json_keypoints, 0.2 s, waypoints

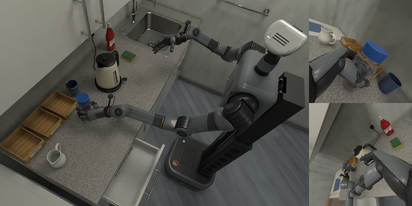R 534 -94 1237, 6 98 -16, 93 -11 -36, 96, tips 17 -13 122, 29 106 123, 6 107 125, -18 107 121. L 793 333 1012, 86 -31 -41, -34 -94 0, 67, tips 16 -7 125, 28 -91 126, 6 -88 124, -16 -90 121. Camera 301 746 1950, 14 -55 -82, -90 -41 12
{"right": {"points": [527.5, -211.8, 1256.2, 480.3, -87.2, 1257.2, 587.9, -100.1, 1215.8], "thumb": [16.8, -12.7, 121.9], "index": [29.1, 106.0, 123.5], "middle": [5.6, 107.0, 124.6], "ring": [-18.0, 106.8, 121.1]}, "left": {"points": [690.0, 371.0, 1061.0, 777.9, 292.6, 1012.0, 807.7, 373.8, 1011.9], "thumb": [16.2, -6.6, 125.3], "index": [27.6, -91.4, 126.1], "middle": [5.6, -87.8, 124.4], "ring": [-16.4, -89.8, 121.1]}}

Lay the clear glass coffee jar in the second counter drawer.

{"right": {"points": [528.9, -201.6, 1266.5, 471.6, -82.4, 1250.2, 582.6, -89.9, 1217.3]}, "left": {"points": [662.6, 345.9, 1067.8, 748.0, 268.6, 1018.8, 777.1, 333.4, 1018.8], "thumb": [19.1, -40.3, 121.9], "index": [26.8, -73.2, 126.3], "middle": [5.6, -75.0, 122.5], "ring": [-15.6, -83.4, 121.2]}}
